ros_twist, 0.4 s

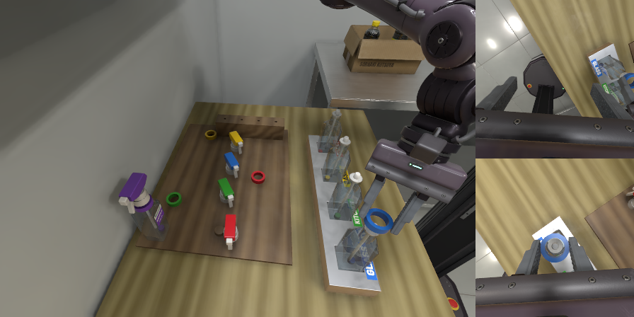R 411 -254 207, 42 4 -91, 9 -100 0, 40. L 441 -50 326, 0 0 -100, 0 -100 0, 110. Base. Camera 723 -284 562, -52 -49 -70, -67 74 -2

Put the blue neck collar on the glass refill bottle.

right_twist: {linear: {x: -0.001, y: 0.001, z: -0.024}, angular: {x: 0.00, y: 0.00, z: 0.00}}
right_gripper: {position: 0.033}
left_twist: {linear: {x: 0.000, y: -0.001, z: 0.000}, angular: {x: 0.00, y: 0.00, z: 0.00}}
left_gripper: {position: 0.110}
cmd_vel: {linear: {x: 0.000, y: 0.000}, angular: {z: 0.000}}
